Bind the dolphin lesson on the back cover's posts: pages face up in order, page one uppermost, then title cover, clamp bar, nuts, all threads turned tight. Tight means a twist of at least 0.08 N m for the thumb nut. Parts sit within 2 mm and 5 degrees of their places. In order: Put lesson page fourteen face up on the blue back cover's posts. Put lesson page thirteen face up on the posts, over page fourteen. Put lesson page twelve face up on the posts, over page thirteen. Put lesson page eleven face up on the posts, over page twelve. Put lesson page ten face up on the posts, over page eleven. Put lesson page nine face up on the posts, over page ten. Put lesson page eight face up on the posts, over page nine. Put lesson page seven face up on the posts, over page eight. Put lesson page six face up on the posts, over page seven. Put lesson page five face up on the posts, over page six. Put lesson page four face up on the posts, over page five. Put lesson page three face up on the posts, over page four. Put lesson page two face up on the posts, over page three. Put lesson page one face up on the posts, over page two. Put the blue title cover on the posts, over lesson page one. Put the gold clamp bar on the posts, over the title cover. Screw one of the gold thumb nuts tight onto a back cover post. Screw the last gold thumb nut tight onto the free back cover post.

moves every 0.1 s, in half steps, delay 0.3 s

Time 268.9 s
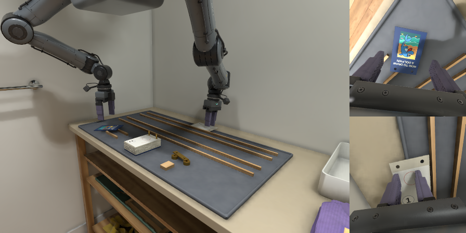C515 R544585507489599489429485431031e527492437 L413572502500600500522500598094e351475461

hold
hold
hold
hold
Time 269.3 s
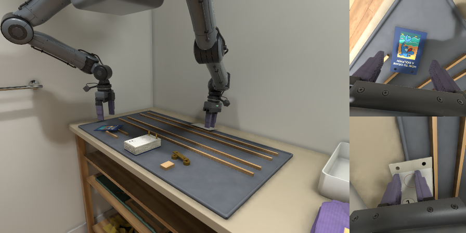C515 R545586507489599489429485431030e527491438 L413572502500600500522500598094e351475461

R496502499
R491502494
R487500489
R484500485
R487500484504500495500
R486500486507500492500
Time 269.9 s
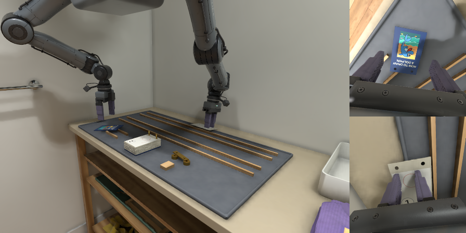C515 R543586507489599490429485431030e526493436 L414572502500600500522500598094e351475461

R489494489
R497484497501498498540
R501468503500500500540
R499458502502500501540
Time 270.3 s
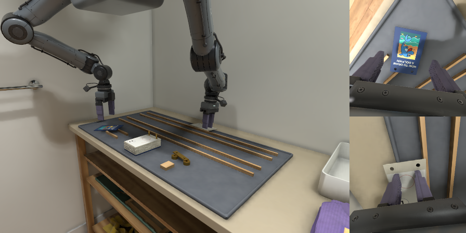C515 R541585503493599493429490431029e523498428 L413572502500600500522500598094e351475461

R499464497503500497540
R498472493507500492540
R498474493508500490540
R498476493507500492500
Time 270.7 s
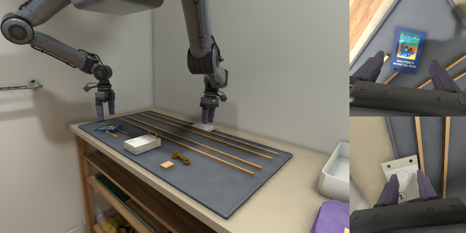C515 R541577504494600494429492430053e521500425 L413572502500600500522500598094e351475461

R499486497504500495500
hold
hold
hold
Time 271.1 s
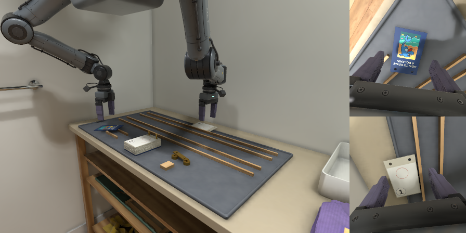C515 R540573502500600500429500430093e519503419 L413572502500600500522500598094e351475461

hold
hold
R494508521497500503460
R488520542493500506460
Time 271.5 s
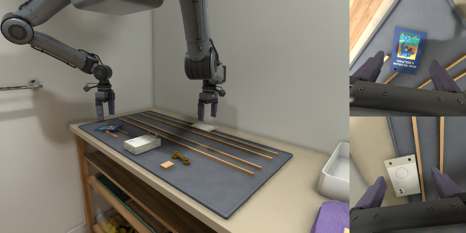C515 R540573502500600500429500430093e519503419 L413572502500600500522500598094e351475461

R486534552491500507460
R489544545489500506500
R498538527491500507460
R503528510493500508460
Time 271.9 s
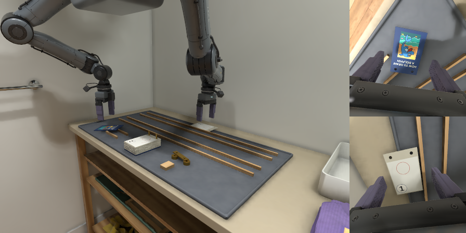C515 R538577510496600495429494430090e522497430 L413572502500600500522500598094e351475461

R502522501496500505469
R500516500497500503500
R501514498
R500510500
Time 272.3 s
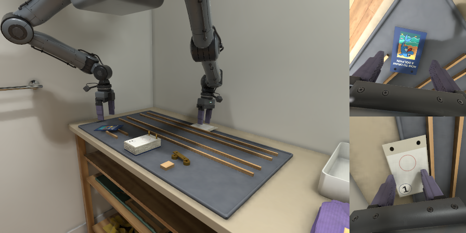C515 R538584514491599489429486431038e525488443 L414572502500600500522500598094e351475461

R499506497
R497504497
R494502493
R489502489
